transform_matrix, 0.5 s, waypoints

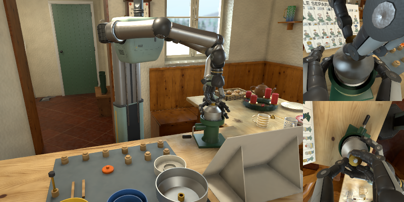R 593 83 237, 1 -4 -100, -99 10 -2, 32, tips 0 -21 144, 23 4 141, 0 29 148, -23 13 144. L 589 84 173, 64 -69 -33, -73 -68 1, 86, tips 0 53 145, 23 -78 145, 0 -51 148, -23 -78 145. Base. Camera 1231 -857 607, -74 60 -31, 63 77 -2
right matrix: -0.103 -0.995 0.012 0.593 -0.994 0.102 -0.041 0.083 0.040 -0.016 -0.999 0.237; gripper: 0.032; thumb: 0.000 -0.021 0.144; index: 0.023 0.004 0.141; middle: 0.000 0.029 0.148; ring: -0.023 0.013 0.144
left matrix: 0.233 -0.734 0.638 0.589 -0.238 -0.679 -0.694 0.084 0.943 0.010 -0.333 0.173; gripper: 0.086; thumb: 0.000 0.053 0.145; index: 0.023 -0.078 0.145; middle: 0.000 -0.051 0.148; ring: -0.023 -0.078 0.145
base: 0.000 0.000 0.000

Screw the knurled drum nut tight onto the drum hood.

right matrix: -0.105 -0.994 0.011 0.591 -0.994 0.105 -0.035 0.086 0.034 -0.015 -0.999 0.258; gripper: 0.044; thumb: 0.000 -0.029 0.144; index: 0.023 0.019 0.144; middle: 0.000 0.036 0.147; ring: -0.023 0.024 0.145
left matrix: 0.236 -0.716 0.657 0.582 -0.235 -0.698 -0.677 0.092 0.943 0.006 -0.333 0.176; gripper: 0.102; thumb: 0.000 0.064 0.146; index: 0.023 -0.086 0.141; middle: 0.000 -0.061 0.147; ring: -0.023 -0.086 0.141
